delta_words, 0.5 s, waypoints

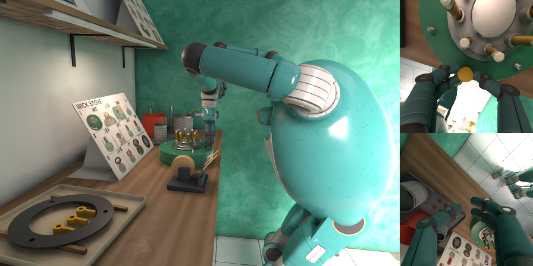R 95 130 1350, 1 100 0, 64 0 -77, 15, tips 0 -16 145, 12 16 146, -12 15 147. L 45 299 1052, 1 99 -11, -13 11 99, 21, tips 0 20 145, 12 -18 147, -12 -18 146. Base. Camera 386, 1 24 97, 100 -4 0

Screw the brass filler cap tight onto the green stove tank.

R right 0t500499500i500500500m500500500 L down 7 away 1 cw 12 close 15t500479491i500518492m500516494 B500500500
